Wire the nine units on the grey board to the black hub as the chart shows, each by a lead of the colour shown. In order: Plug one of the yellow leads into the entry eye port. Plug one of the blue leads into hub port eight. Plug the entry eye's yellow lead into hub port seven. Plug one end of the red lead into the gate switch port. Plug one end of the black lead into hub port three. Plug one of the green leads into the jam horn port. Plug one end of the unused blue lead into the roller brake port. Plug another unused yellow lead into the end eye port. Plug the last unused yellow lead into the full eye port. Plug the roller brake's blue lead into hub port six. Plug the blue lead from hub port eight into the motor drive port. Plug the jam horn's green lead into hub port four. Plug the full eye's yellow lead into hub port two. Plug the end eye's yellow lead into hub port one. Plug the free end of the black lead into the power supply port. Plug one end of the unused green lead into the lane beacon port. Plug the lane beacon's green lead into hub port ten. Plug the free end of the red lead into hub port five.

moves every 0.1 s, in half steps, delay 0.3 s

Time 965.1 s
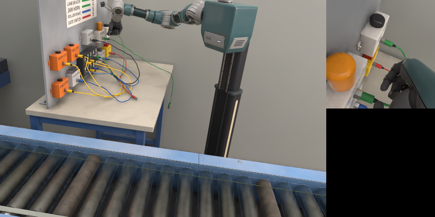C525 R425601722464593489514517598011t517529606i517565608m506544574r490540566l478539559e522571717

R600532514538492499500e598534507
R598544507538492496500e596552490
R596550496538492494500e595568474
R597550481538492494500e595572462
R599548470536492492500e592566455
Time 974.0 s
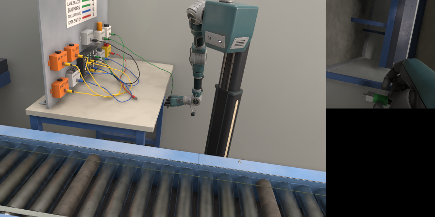C525 R529716722447547571417487447013t517528606i517567608m506544574r490540566l478539559e568615687

hold
hold
hold
R500498497508500503500
R500498497514500505500
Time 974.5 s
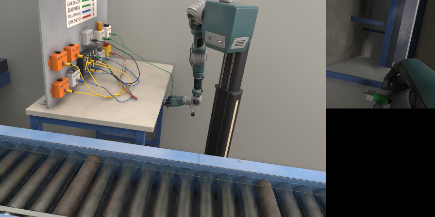C525 R529716722447547571417487447013t517528606i517567608m506544574r490540566l478539559e568615687

R498498493515500507500
R498496493515500507500
hold
R499498494
hold
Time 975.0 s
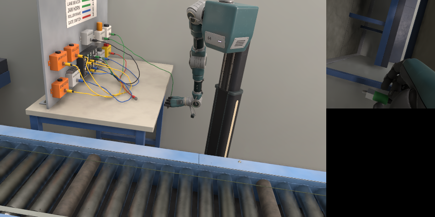C525 R528716722445538575417488445013t517528606i517567608m506544574r490540566l478539559e567621678

hold
hold
hold
hold
hold
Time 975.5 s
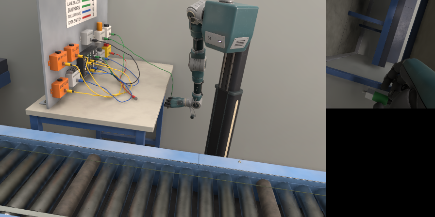C525 R528716721445537575417489445013t517528606i517567608m506544574r490540566l478539559e566622676

hold
R502498497t500504500i500496500e495508481
R504498495t500505500i500495500e495512474
hold
Ri501495500
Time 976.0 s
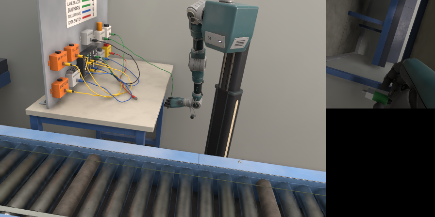C525 R529716722445537575417489445012t517528606i517566608m506544574r490540566l478539559e566622674

Rt500501500i501495500
Rt500501500i501495500
Rt500499499i500498499
Rt501504497i501495497m500500498r500500498l501500499
R500498497t501509495i501492494m500500497r500500497l501500497
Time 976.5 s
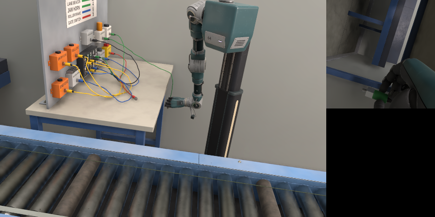C525 R529716721445536575417489445004t517532607i519559608m506544574r490540566l478539559e566623672

Rt502511495i502491495m500500497
Rt501511496i502490495m500500497r500500497
Ri502489495m500500497r500500497l500500498
Rt501511495m500500497l500500498
Rm500500497r500500497l500501498
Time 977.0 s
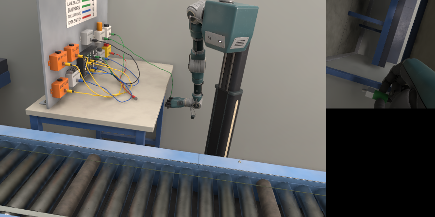C525 R529716721445536575417489445002t518534605i519558607m506544571r490540563l479540556e566623672

R505496496502500501500t503519489i504482488m500500497l500501498e509490524
R516486492t504528480i506475479m500500497r500501498l500501498e523468563
R528474489500502500500t505529478i507473477m500500497r500501498l500501498
R540456480499506502500t504530478i507472476l500501498
R549442475498508503500t504528480i507473478m500501498r500501498
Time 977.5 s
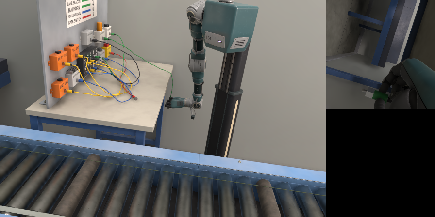C525 R530715720445536576417488445002t518534606i518558608m506544566r490540559l478541553e568620678

R556434470494516508500t503524484i506475481m500501498r500501498l500501498
R559432469492524514500t503520487i505478485m500501498
R560428468491532518500t504523485i506476483r499501499
R561426469490534520500t504525482i506474480r499502499
R550422468489532522500t504528479i507472477l500500501
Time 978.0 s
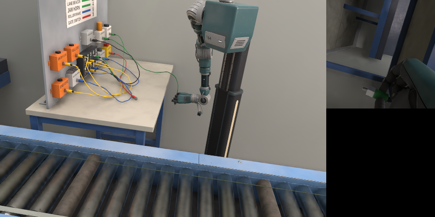C525 R544701715453536580412482456001t517535606i518558608m506545562r490542556l478542550e579605696

R534416465487530523500t505529478i508471475m500500501r500501500
R508410460486530525500
R481408455486530525500
R458412456485528526500
R444418455483526525500e522478501
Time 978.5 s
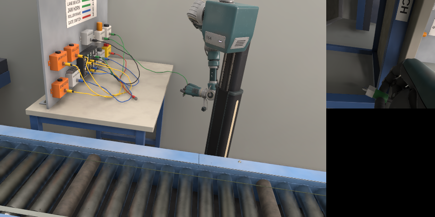C525 R555680707470539587408463485001t518536606i518558608m506545563r490543556l478542551e591593700

R434424457482526527500e542484482
R429428458482524527500e554494463
R424430462479522527500e534506468
R421434462478520526500e506516482
R418438465476520525500
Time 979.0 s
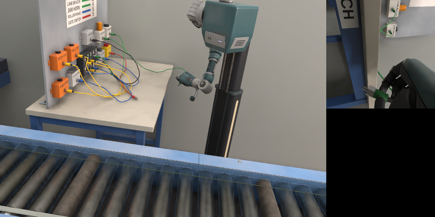C525 R541659697482548586418444514001t518536606i518558608m506545563r490543556l478542551e600587698

R419442468476518525500
R419446471473518525500
R421448472472516524500
R419452474471516521500e462548484
R419458478471514521500e453552482
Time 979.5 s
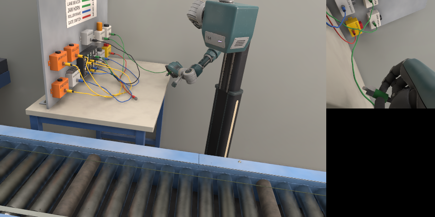C525 R521644688485562577437434541001t518536606i518558608m506545563r490543556l478542551e598594694

R418464483470514520500e451552478
R421468485468514519500e449552474
R423472489468514519500e443550472
R423478492468512519500e440548470
R424484495468512516500e439544468
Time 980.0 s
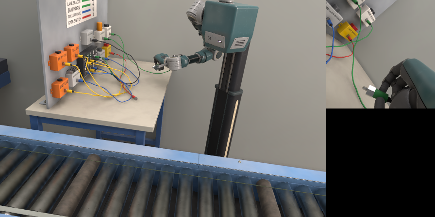C525 R500633683482579559456440566001t518536606i518558608m506545563r490543556l478542551e587607688

R426488499466512515500e436540469
R429492501466514515500e436536469
R429496504466514515500e437532467
R432500506465514513500e440528467
R434504507465512513500t504528479i508471474e441524468
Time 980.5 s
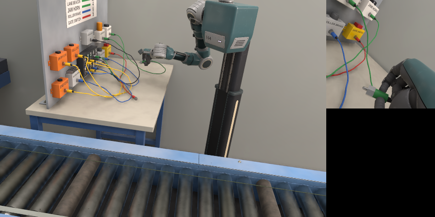C525 R480630682476590536473458587001t518536606i518558608m506545563r490543556l478542551e571619679

R436508509466514512500e440520470
R438508508466514512500
R438508508464514511500
R440510510464514511500
R440510510466514509500
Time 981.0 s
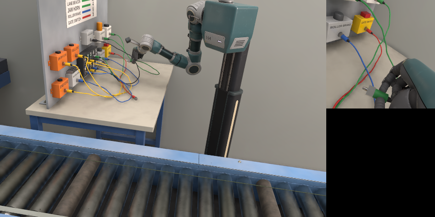C525 R462631683468594510487486598001t518536606i518558608m506545563r490543556l478542551e555625671

R443512509466516509500
R443512509464516508500
R444514508465516506500e438494483
R446514509465516506500
R447516510465516506500
